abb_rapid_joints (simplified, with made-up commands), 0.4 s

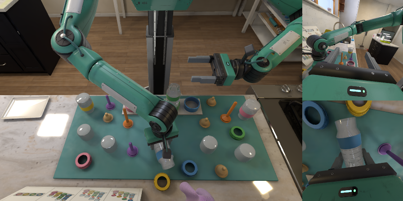R joints 66 10 -90 65 -110 77 39, 648 -9 38, 0 -1 -100, 31 -95 1, 58. L joints 41 57 -64 111 -20 41 -102, 480 99 278, -1 -100 2, -100 1 0, 84. Torso joints 856. Base. Camera 905 -28 668, -60 -3 -80, -2 100 -2
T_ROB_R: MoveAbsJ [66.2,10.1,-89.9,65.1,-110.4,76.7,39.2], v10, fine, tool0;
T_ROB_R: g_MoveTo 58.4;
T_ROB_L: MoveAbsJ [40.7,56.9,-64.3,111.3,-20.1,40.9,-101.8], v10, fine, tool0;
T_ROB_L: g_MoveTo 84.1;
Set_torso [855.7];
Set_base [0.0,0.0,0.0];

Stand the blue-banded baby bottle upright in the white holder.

T_ROB_R: MoveAbsJ [69.4,13.5,-89.2,73.9,-108.4,80.5,36.9], v150, fine, tool0;
T_ROB_R: g_MoveTo 50.2;
Set_base [-0.1,-0.1,0.0];
